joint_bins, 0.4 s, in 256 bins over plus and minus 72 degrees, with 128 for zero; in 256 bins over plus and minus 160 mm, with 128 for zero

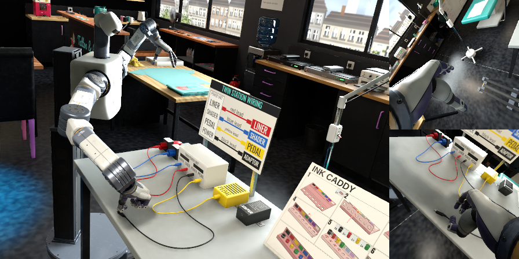R joints 57 84 -67 40 129 -99 -93, 343 -679 43, -21 13 -97, 60 80 -2, 10, tips 17 29 106, 18 65 108, 7 44 74, -10 40 66, -22 39 59. L joints 96 98 -40 135 107 -101 41, 301 360 322, 0 0 -100, -100 0 0, 96, tips 15 12 123, 21 -106 124, 4 -106 125, -13 -107 122, -28 -104 102. Torso joints 681. Base. Camera 536 -1699 726, -1 94 -35, 99 5 11

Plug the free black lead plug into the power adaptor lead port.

114 136 120 143 147 145 125 28 128 128 128 128 128 128 128 128 128 128 128 128 128 128 128 128 127 128 128 128 128 128 255 128 128 128 128 128 128 128 128 128 128 128 128 128 128 128 128 128 128 128
